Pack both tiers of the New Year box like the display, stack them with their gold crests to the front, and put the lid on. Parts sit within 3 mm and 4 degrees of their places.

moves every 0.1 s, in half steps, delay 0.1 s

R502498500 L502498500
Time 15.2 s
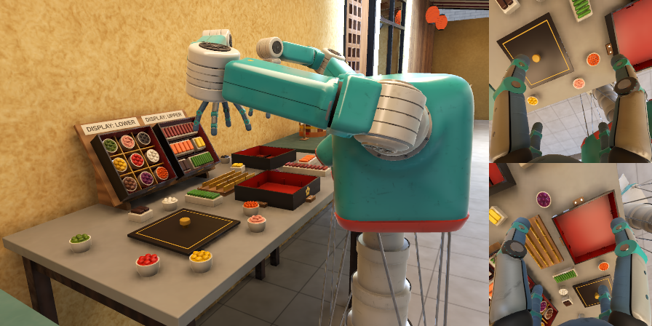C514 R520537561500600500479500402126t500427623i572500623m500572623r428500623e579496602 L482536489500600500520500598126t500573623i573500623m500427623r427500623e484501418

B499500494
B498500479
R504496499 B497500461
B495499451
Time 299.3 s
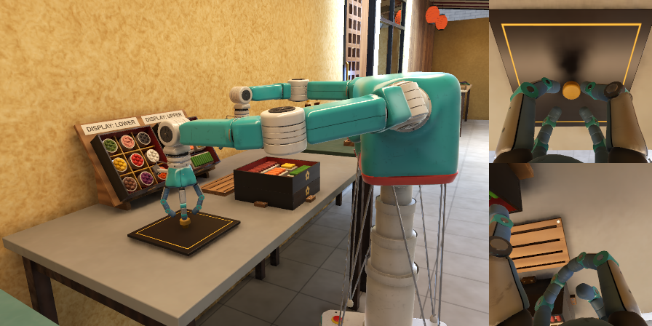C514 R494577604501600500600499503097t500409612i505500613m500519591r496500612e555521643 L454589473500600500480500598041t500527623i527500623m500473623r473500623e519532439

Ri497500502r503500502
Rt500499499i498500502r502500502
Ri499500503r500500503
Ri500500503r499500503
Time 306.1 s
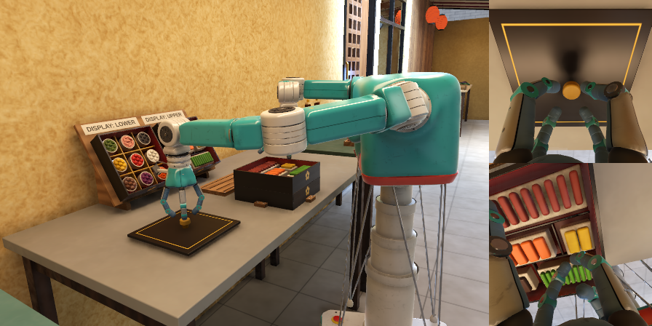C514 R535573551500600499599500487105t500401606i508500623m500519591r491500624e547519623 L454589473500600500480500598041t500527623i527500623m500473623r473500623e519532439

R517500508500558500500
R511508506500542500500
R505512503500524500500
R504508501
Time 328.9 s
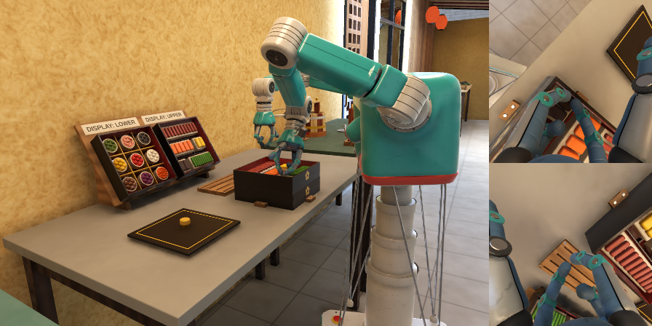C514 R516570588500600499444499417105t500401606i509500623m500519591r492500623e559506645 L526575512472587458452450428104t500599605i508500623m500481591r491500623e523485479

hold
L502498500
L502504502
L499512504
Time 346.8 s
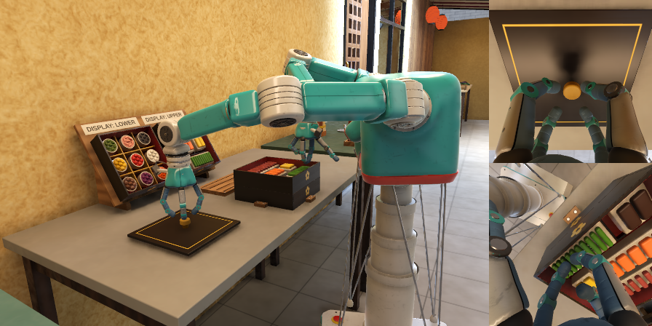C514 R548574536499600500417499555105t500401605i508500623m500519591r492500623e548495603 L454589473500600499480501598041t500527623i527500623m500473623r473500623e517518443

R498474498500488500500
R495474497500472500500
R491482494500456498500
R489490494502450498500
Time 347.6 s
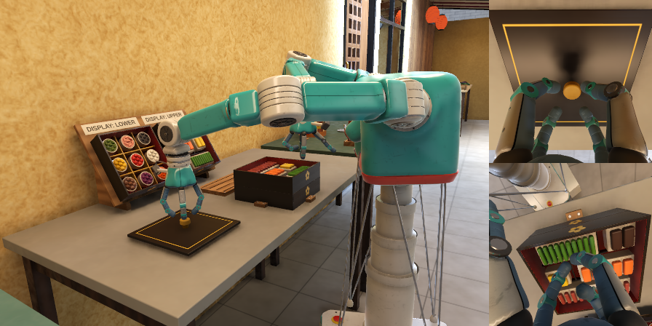C514 R543569534499600500400499500105t500401605i508500623m500519591r492500623e548496603 L454589473500600499480501598041t500527623i527500623m500473623r473500623e517518442

R485498493500436498500
R487498493500442500500
R487498493500448500500
R487498493500444498500
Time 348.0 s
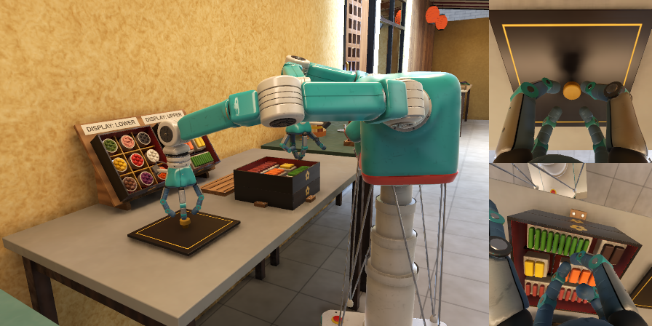C514 R540569533500600500411500455105t500401605i508500623m500519591r492500623e547500603 L454589473500600499480501598041t500527623i527500623m500473623r473500623e517518442

R485498493502438498500
R485498493500436500500
R487498493500436500500e498508491
R487498495500442498500
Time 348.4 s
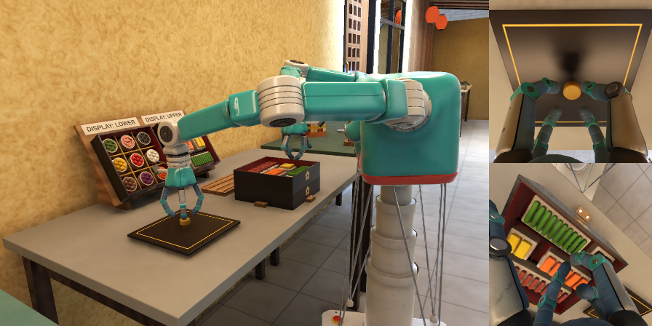C514 R536569531500600500441500420105t500401605i508500623m500519591r492500623e546504602 L454589473500600499480501598041t500527623i527500623m500473623r473500623e517518442

R487498495500448498500
R487498493500444500500
R485496493500438500500
R485498493500434500500
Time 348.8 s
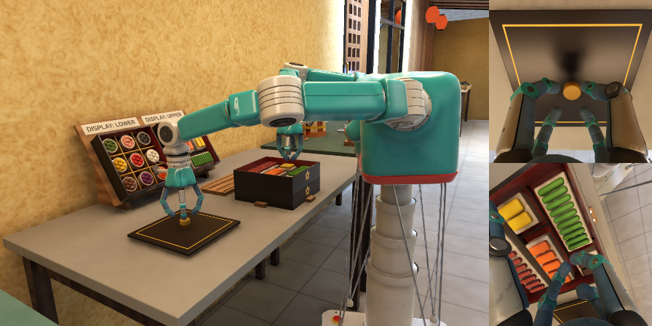C514 R533569530501600500480500402105t500401605i508500623m500519591r492500623e545506600 L454589473500600499480501598041t500527623i527500623m500473623r473500623e517518443

R485498495500436500500
R487496495500442500500e500500490
R489498494500446500500e500500490
R489498494500444500500
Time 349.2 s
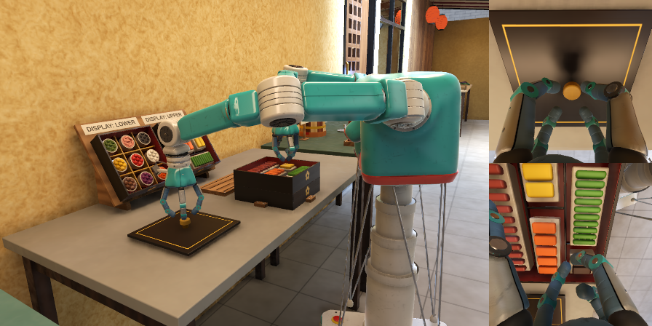C514 R529569529500600500526500404105t500401605i508500623m500519591r492500623e545508598 L454589473500600499480501598041t500527623i527500623m500473623r473500623e517518443

R487496493500438500500
R483496492500436500500
R485498493500438498500
R489498496500442498500
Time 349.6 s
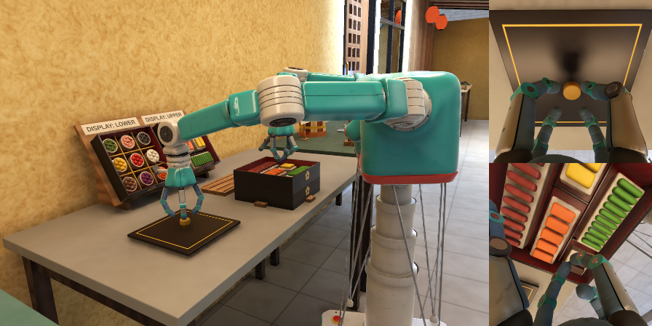C514 R525569527500600500567500426105t500401605i508500623m500519591r492500623e545510596 L454589473500600499480501598041t500527623i527500623m500473623r473500623e517518443

R489498496500446500500
R487498493500442500500
R485496493500438500500e501502486
R485496493500438500500e502496488
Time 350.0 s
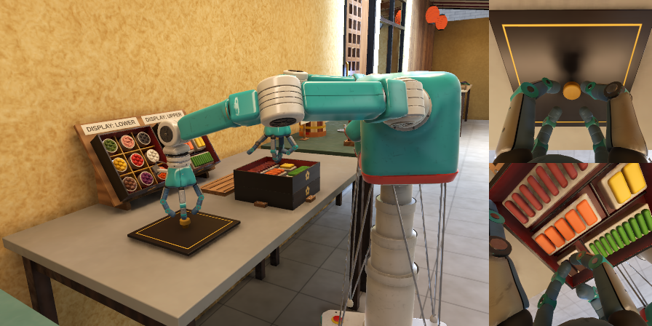C514 R522570526501600500592499462105t500401605i508500623m500519591r492500623e545513594 L454589473500600499480501598041t500527623i527500623m500473623r473500623e517517443

R485498493500438500500
R487498495500442500500
R487496495500446500500
R487496493500442500500
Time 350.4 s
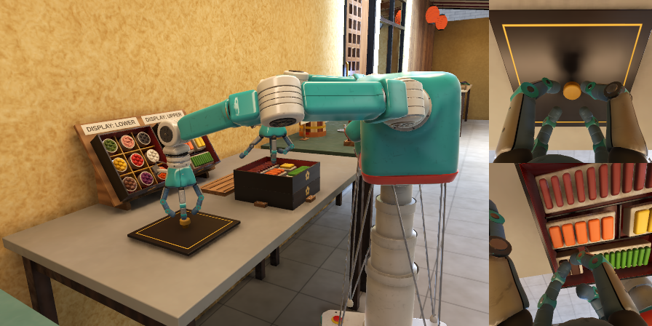C514 R518570525501600500600499506105t500401605i508500623m500519591r492500623e545513592 L454589473500600499480501598041t500527623i527500623m500473623r473500623e517518443

R487498493500436500500
R485498493500434500500
R483498494500434500500
R485498493500434498500
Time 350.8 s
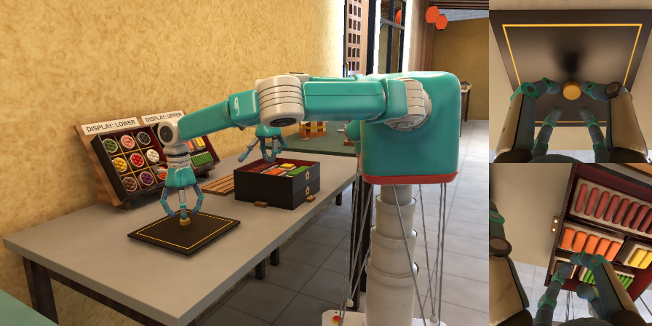C514 R515569523500600500585500552105t500401605i508500623m500519591r492500623e545515589 L454589473500600499480501598041t500527623i527500623m500473623r473500623e517518443

R487500493500438498500e503502484
R491506496498454500500e501502494
R495512497495472503500
R498518500483486515500
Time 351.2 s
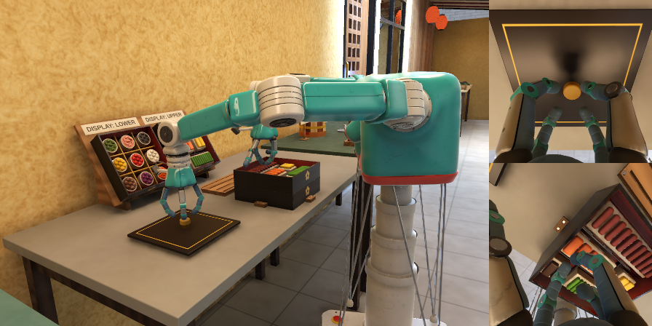C514 R512571522500600499558500581105t500401605i508500623m500519591r492500623e546516586 L454589473500600499480501598041t500527623i527500623m500473623r473500623e517518442

R501520504468496524500
R502516509457500530500
R503514507453500531500
R505508503460500524500
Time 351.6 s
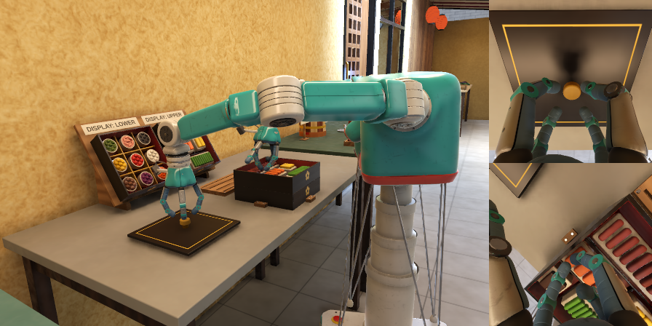C514 R511575523482595474552532579105t500401605i508500623m500519591r492500623e544520601 L454589473500600499480501598041t500527623i527500623m500473623r473500623e517518443

R506504501474500515500
R502500500488500508500
hold
hold
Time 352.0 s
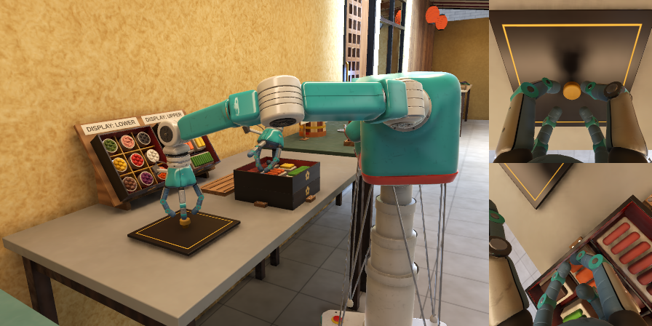C514 R512576523472587459548550572105t500401605i508500623m500519591r492500623e545526614 L454589473500600499480501598041t500527623i527500623m500473623r473500623e517518442

R502498500500500500500
R502500498
R500504498500498500500
R497510495
R499514496
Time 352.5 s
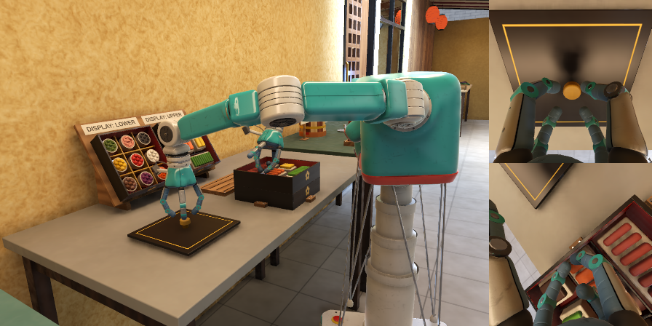C514 R511577522473587458548550573105t500401605i508500623m500519591r492500623e545527614 L454589473500600499480501598041t500527623i527500623m500473623r473500623e517518442

R500514498
R502508500i500500501r499500501
R504504503
R505504505r498500502
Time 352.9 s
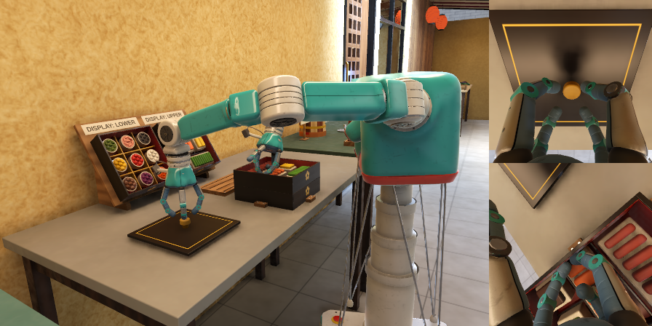C514 R511579522472587458547550572105t500401605i508500623m500519591r492500623e545528613 L454589473500600499480501598041t500527623i527500623m500473623r473500623e517518442

Ri501500502r497500502
Ri502500502
Ri503500502r495500503
Ri504500501
Ri505500501r494500502
hold
Ri501500500r498500500
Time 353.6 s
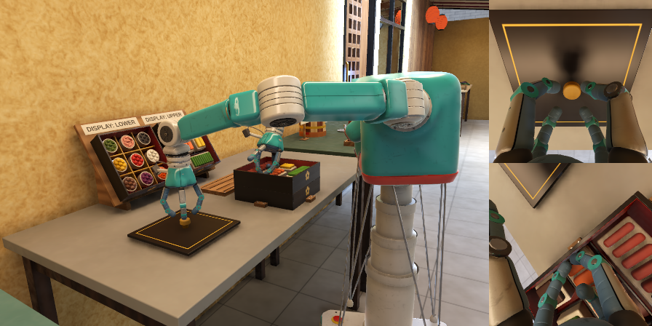C514 R511579522472586458547550572105t500401605i508500623m500519591r493500623e545528614 L454589473500600499480501598041t500527623i527500623m500473623r473500623e517518443

Rr498500500
Rr497500501e502516500
Re504536501
R504504501500500498500r497500502e504540499
R504498501i501500501r497500503e502522498
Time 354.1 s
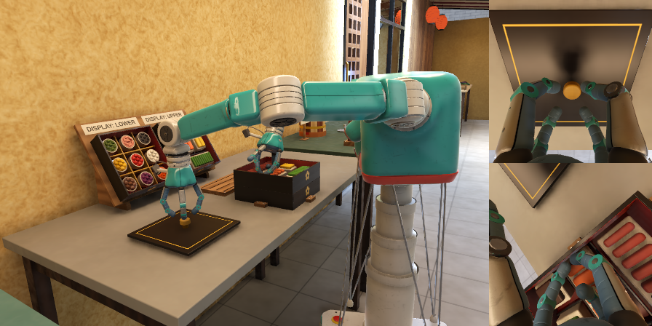C514 R511579523472586458547550572105t500401605i508500623m500519591r492500622e545532614 L454589473500600499480501598041t500527623i527500623m500473623r473500623e517518443

R504490501502500498500e499504494
R502480498507500495500r500500501e497484487
R500474498514500491500i499500500r502500499
R500480498521500488500
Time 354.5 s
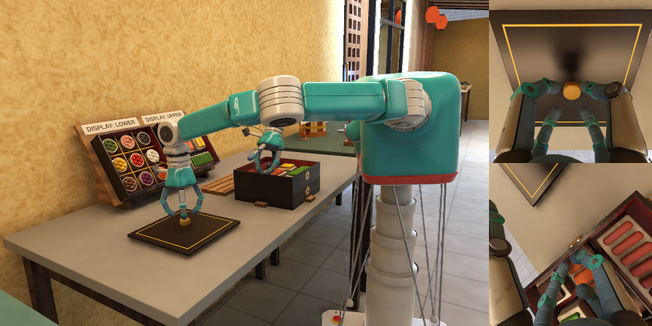C514 R512577523474588460548548573105t500401605i509500624m500519591r489500625e545533613 L454589473500600499480501598041t500527623i527500623m500473623r473500623e517518442

R502490498514500491500
hold
hold
hold
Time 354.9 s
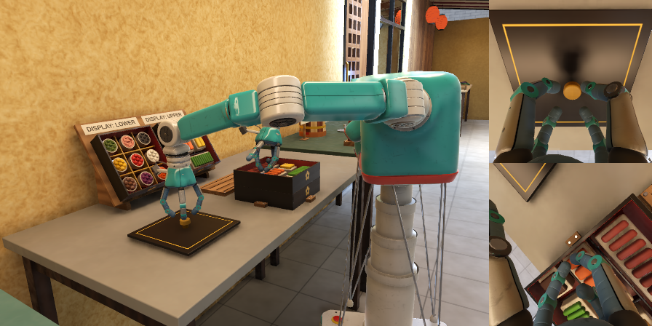C514 R512575523480593469551537578105t500401605i508500624m500519591r492500624e544528608 L454589473500600499480501598041t500527623i527500623m500473623r473500623e517518443

R501494496512500492500
R499490494526500483500
R500490492535500479500
R501490494537500477500
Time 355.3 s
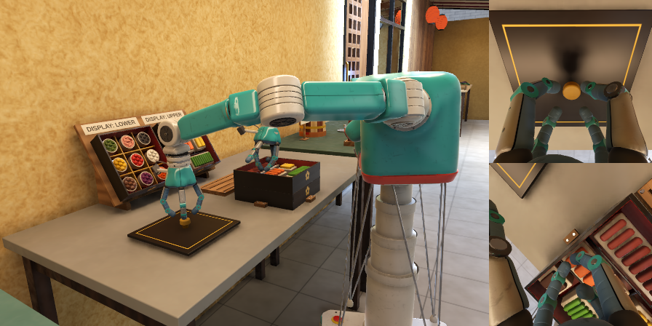C514 R511575522486596478553526581105t500401605i508500624m500519591r492500624e544525601 L454589473500600499480501598041t500527623i527500623m500473623r473500623e517517443

R502490498528500481500
R502492498518500490500
R502496500509500496500
hold
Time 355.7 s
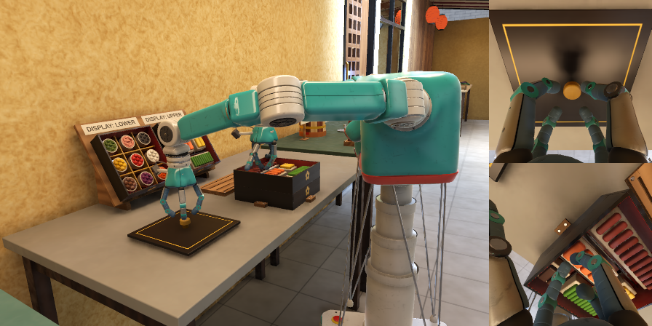C514 R511574522500600499555501584105t500401605i508500624m500519591r492500624e545521586 L454589473500600499480501598041t500527623i527500623m500473623r473500623e517518443

hold
hold
Lt500496501i498500502m500502502r502500502
Lt500477500i496500505m500499506r504500505
Lt500461494i497500508m500506506r503500507
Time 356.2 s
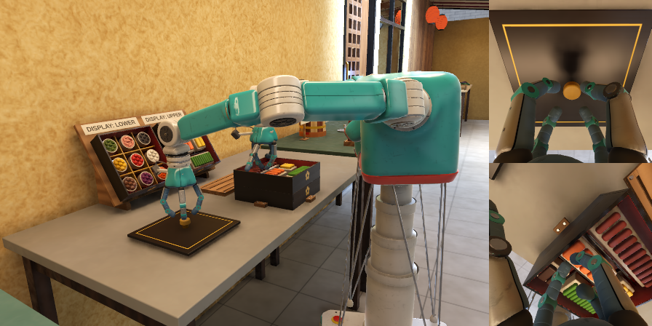C514 R511574522500600500555500584105t500401605i508500624m500519591r492500624e545521585 L454589473500600499480501598038t500525624i527500624m500473624r473500624e517518443

Lt500457487i496500506m500508505r504500506
Lt500469487i492500503m500509503r508500503
hold
Lt500494496i497500500m500502500r504500500
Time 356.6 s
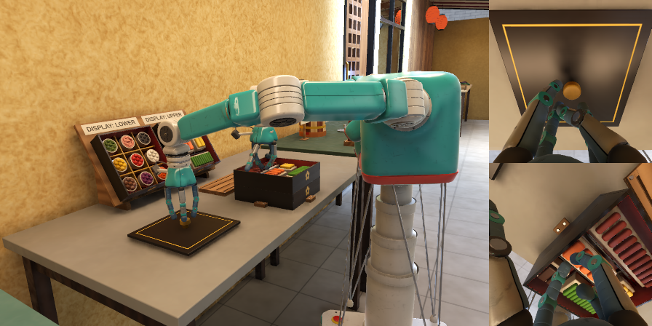C514 R511574522500600500555500584105t500401605i508500624m500519591r492500624e545521585 L454589473500600499480501598000t500482615i523500631m500477631r477500631e517518443

Lt500499499i494500496m500507496r504500497
Lt500505503i495500488m500510486r506500488
Lt500514508i496500472m500507470r504500472
Lt500517508i504500465m500503463r497500465
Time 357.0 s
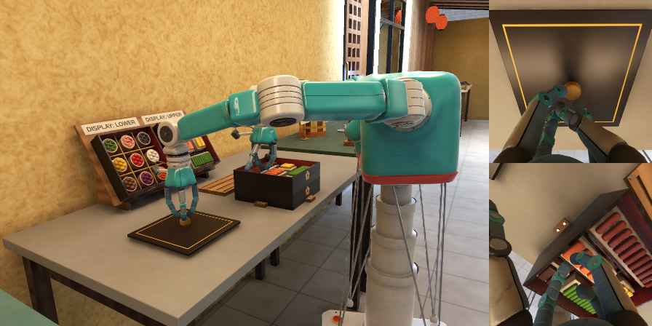C514 R511574522500600500555500584105t500401605i508500624m500519591r492500624e545521585 L454589473500600499480501598000t500482615i513500624m500479626r487500624e517518443

Lt500515508i508500472m500504470r492500473
Li507500485r493500485
Lt500504501m500497497
Li502500498m500498497r498500498
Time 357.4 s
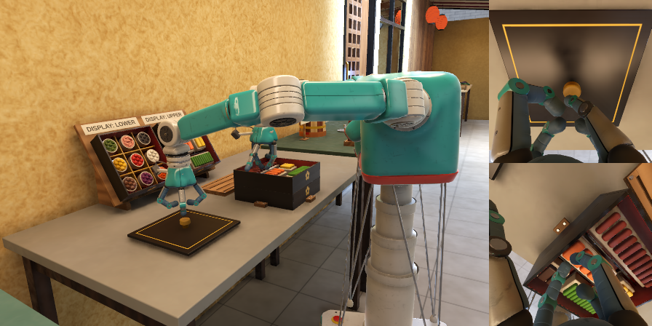C514 R511574522500600500555500584105t500401605i508500624m500519591r492500624e545521585 L454589473500600499480501598002t500498623i518500592m500482594r482500592e517518443

Lt500501498i492500502r508500502
Lt500513503i493500502r507500502
Lt500516504i492500502r508500502
Lt500515503i492500502r508500502
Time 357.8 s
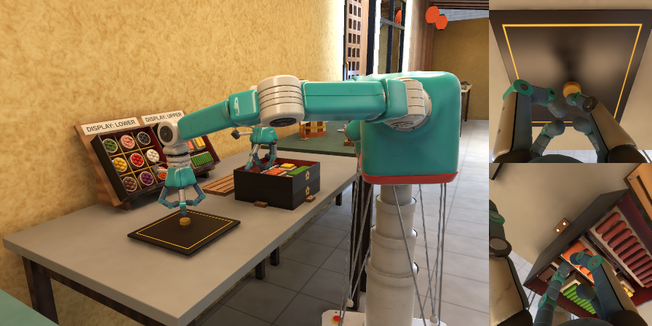C514 R511574522500600500555500584105t500401605i508500624m500519591r492500624e545521585 L454589473500600499480501598011t500505624i513500594m500481591r487500594e517518443

Lt500521504i492500501r508500501
Lt500538504i492500501r508500501
Lt500539502i492500501r508500501
Lt500538497i492500500r508500500
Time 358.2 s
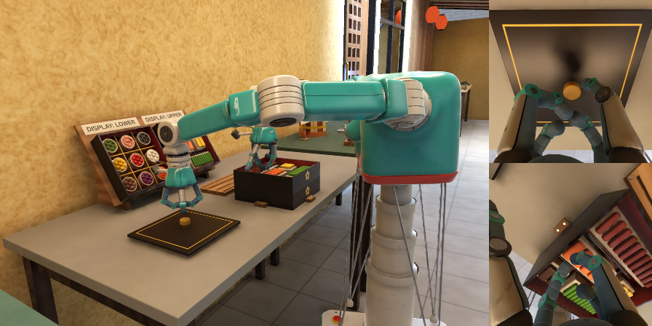C514 R511574522500600500555500584105t500401605i508500624m500519591r492500624e545521585 L454589473500600499480501598043t500537630i506500596m500481591r494500597e517518443

Lt500534490i492500500r508500500
Lt500531487i492500500r508500500
Lt500527485i492500500r508500500
Lt500521485i492500500r508500500
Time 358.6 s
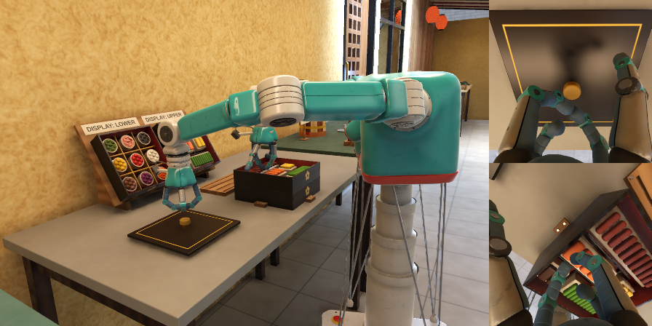C514 R511574522500600500555500584105t500401605i508500624m500519591r492500624e545521585 L454589473500600499480501598085t500580620i505500604m500481591r495500604e517518443

Li492500500r508500500
Lt500490506i492500500r508500500
Lt500500501i492500500r508500500
Lt500506496i493500500r507500500
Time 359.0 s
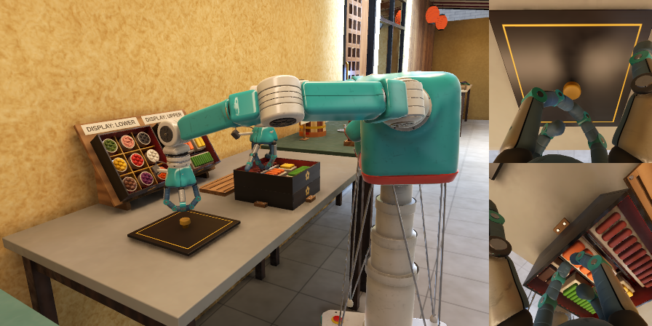C514 R511574522500600500555500584105t500401605i508500624m500519591r492500624e545521585 L454589473500600499480501598094t500589613i504500610m500481591r495500611e517518443

Lt500511491i494500501r506500501
Lt500507494i496500502r504500502
Lt500502497i497500502r503500502
Lt500501499i499500503r501500503
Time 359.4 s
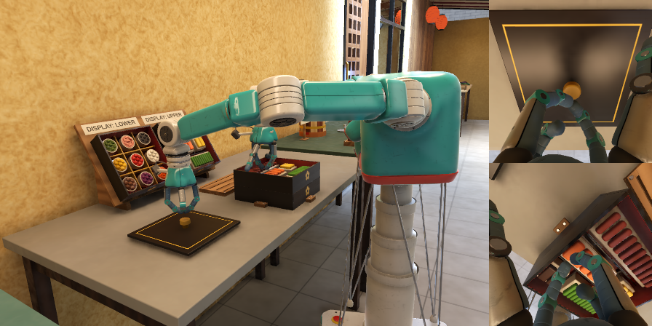C514 R511574522500600500555500584105t500401605i508500624m500519591r492500624e545521585 L454589473500600499480501598104t500599606i505500617m500481591r495500618e517518443

Li500500503r500500503
Li501500503r499500503
Li502500504r498500503
Li502500503
Li502500502
hold
R502494500 L502494500
R502486502500502500500 L502484500
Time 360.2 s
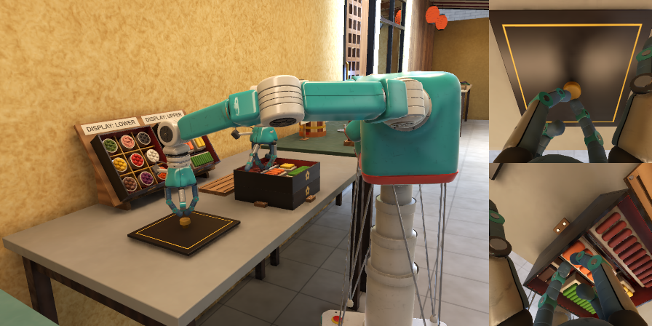C514 R511574522500600500555500584105t500401605i508500624m500519591r492500624e545521585 L454589473500600499480501598105t500599606i508500623m500481591r492500623e517518443

R499476506500504500500 L502468500
R494474517500510500500 L506442501500496500500
R492480529500516500500 L511420504500490500500
R490488537500518500500 L522412513500478500500
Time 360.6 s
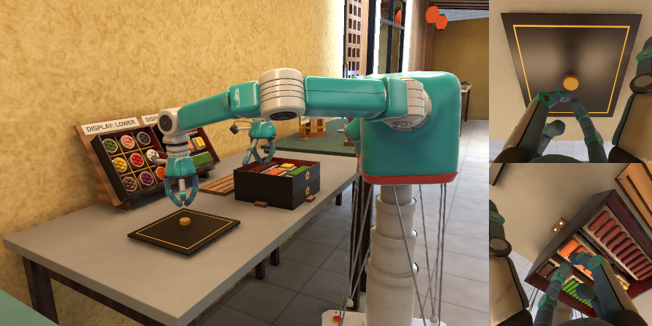C514 R510570525500600500559500580105t500401605i508500624m500519591r492500624e545519587 L455580473500600499478501598105t500599606i508500623m500481591r492500623e518514442

R487494544500522500500 L535418519500468500500
R478498565500532500500 L537446518500466500500
R470498586500542500500e496496569 L537474518500466500500
R464498605500548502500 L540490523500462500500
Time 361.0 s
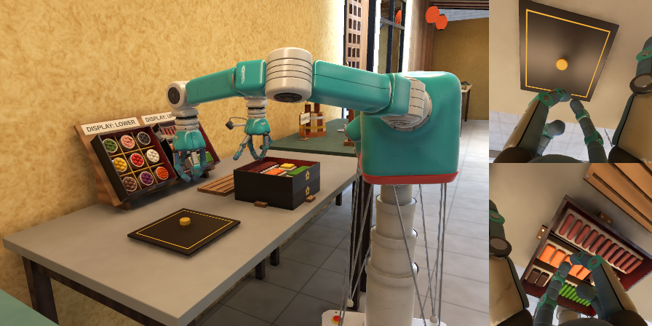C514 R506569537501600500575500566105t500401605i508500624m500519591r492500624e544519596 L462566477500600500456500590105t500599606i508500623m500481591r492500623e521504438

R460498614500550502500 L546496524500456500500
R462498615500548500500 L555496530500448500500
R464500605500542500500 L563496533500440500500
R473514580500530500500 L557498530500446500500
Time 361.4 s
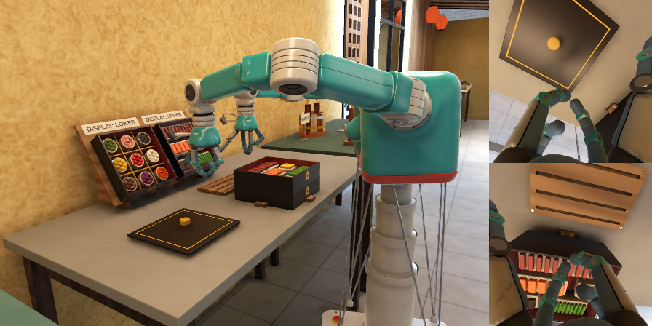C514 R497569562500600500594500535105t500401605i508500624m500519591r492500624e545519614 L473565483500600500427500569105t500599606i508500623m500481591r492500623e524500434

R481528553502520500500 L548498526502454500500e509480498
R490530527502510500500 L543498521502458498500
R498524510 L543496521500458498500
R502512502 L554496527500450500500
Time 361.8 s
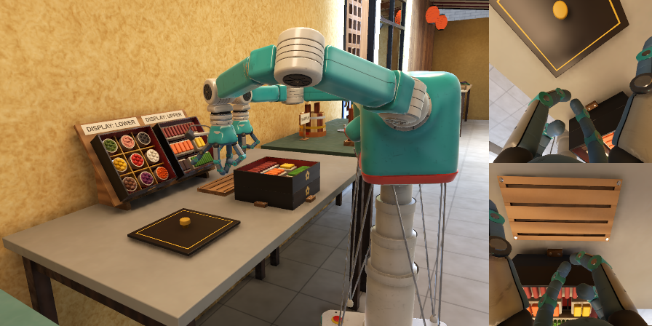C514 R494576573500600500598500522105t500401605i508500624m500519591r492500624e546522621 L483566489500600500408500539105t500599606i508500623m500481591r492500623e526496433

L563496533500442500500
R502498498 L559496532500444500500
L551498529500450498500
L544498523500458498500
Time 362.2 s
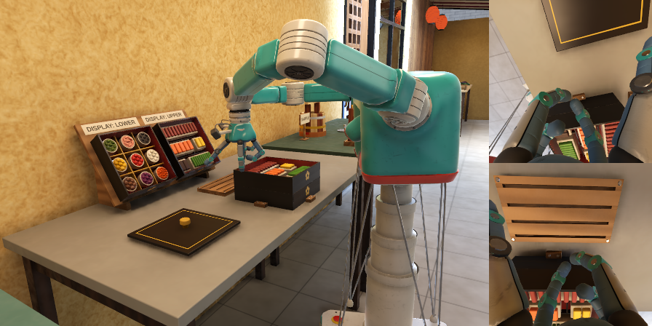C514 R494577573500600500598500522105t500401605i508500624m500519591r492500624e546524621 L495565496500600500400500499105t500599606i508500623m500481591r492500623e527493433

L541496521500460500500
L550496527500452500500e503480515
L561496533500442500500e501476523
L566496536500436500500e501476527
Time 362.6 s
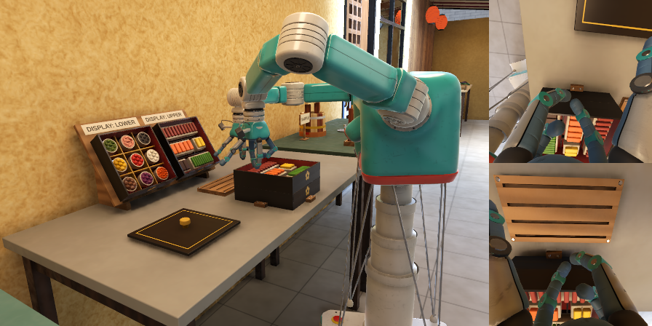C514 R494577573500600500598500522105t500401605i508500624m500519591r492500624e546524621 L506566501500600500406500465105t500599606i508500623m500481591r492500623e528489435

L568498536500434498500e500474531
L566500536500436498500e497478534
L561504533500442500500e497482536
L543514521500460500500e494492529
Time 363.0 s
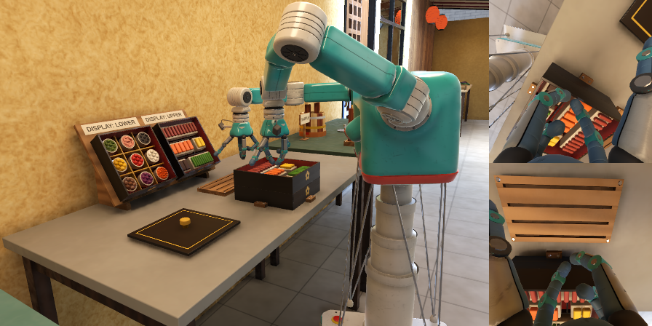C514 R494577573500600500598500522105t500401605i508500624m500519591r492500624e546524621 L520566509500600500433500425105t500599606i508500623m500481591r492500623e528484442

L520524510496480501500
L507526506483492511500
L505526505467498522500
L507520507455500530500
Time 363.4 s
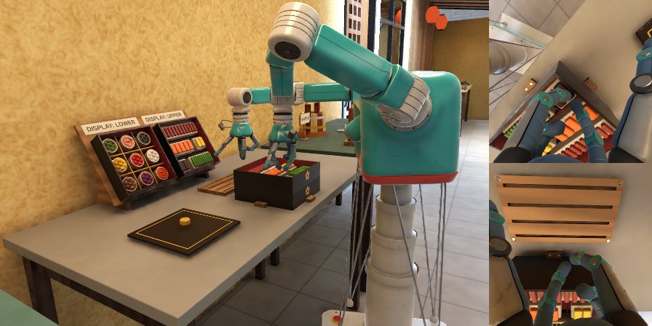C514 R494577572500600500598500522105t500401605i508500624m500519591r492500624e546524621 L524572511494599491445489417105t500599606i508500623m500481591r492500623e526482451

L507514507453500531500
L505508503462500525500
L504504501474502517500
L502500500
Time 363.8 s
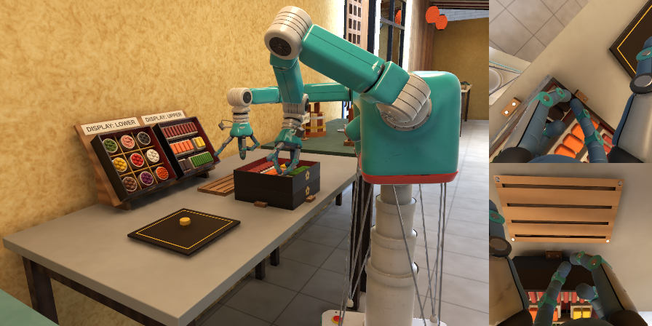C514 R494577573500600500598500522105t500401605i508500624m500519591r492500624e546524621 L524575512475589462451454426105t500599606i508500623m500481591r492500623e526480477

L502498500498500502500
hold
hold
L504504503
L505512503
